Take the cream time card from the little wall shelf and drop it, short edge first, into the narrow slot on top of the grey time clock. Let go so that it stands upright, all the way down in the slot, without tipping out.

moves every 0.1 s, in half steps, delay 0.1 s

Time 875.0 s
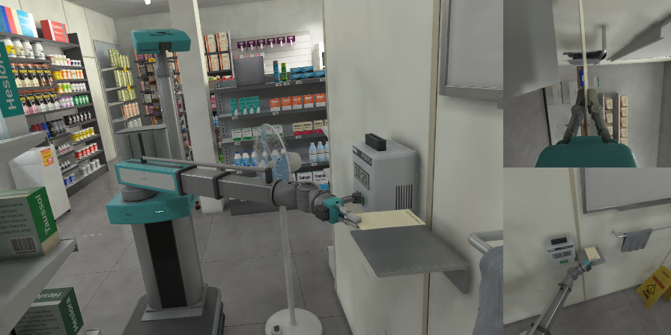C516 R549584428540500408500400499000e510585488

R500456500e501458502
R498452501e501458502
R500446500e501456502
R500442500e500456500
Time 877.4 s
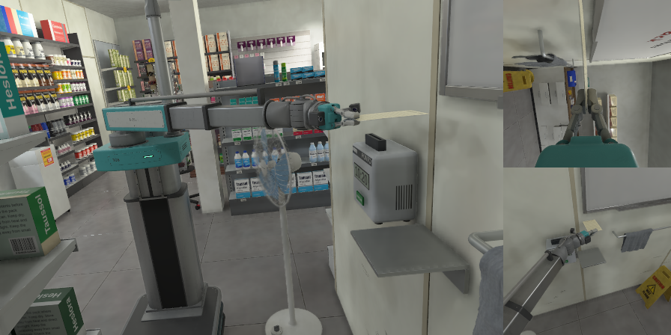C516 R549524428540499408499400501000e510526488

R499450503e501456502
R499448503e501456502
R500448500e500456500
R499450498e502456499
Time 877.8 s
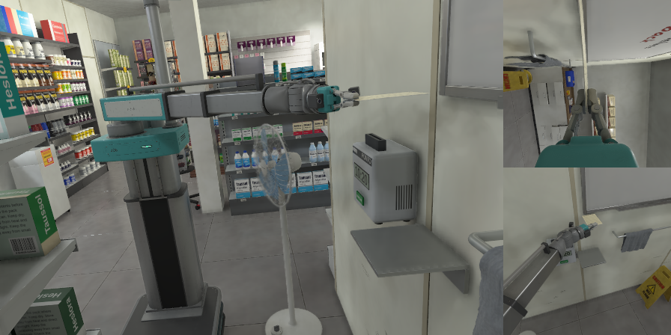C516 R549514428540498408499400501000e510516488

R500450500e500456500
R500450500e500456500
R500450500e500456500
R500450500e500456500
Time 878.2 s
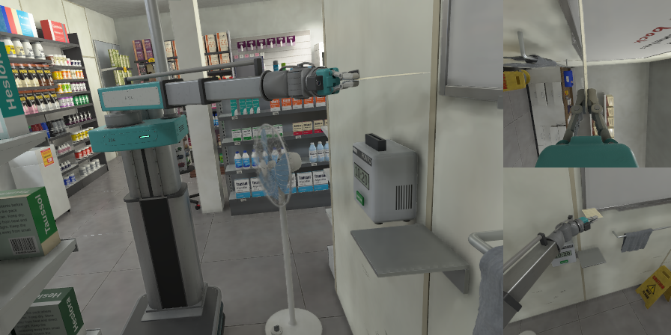C516 R549504428540499408499400501000e510506488

R500454500e500456500
R500458500e500456500
R500466500e500462500
R500476500e500474500
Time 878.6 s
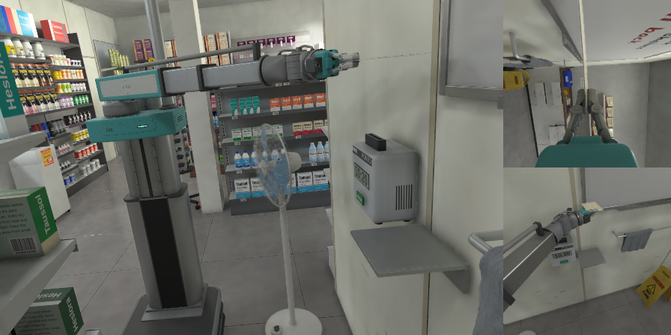C516 R549495428540500408500400500000e510496488

R500484500e500484500
R500490500e500490500
hold
hold
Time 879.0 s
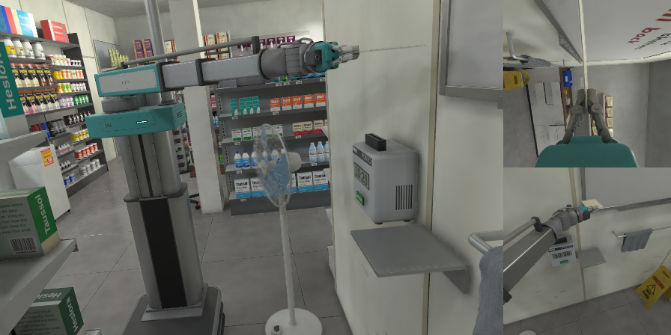C516 R549492428540501408500400499000e510492488

R500504509501500506500
R501508517499500513500
R501512526500500520500
R501516532501500526500
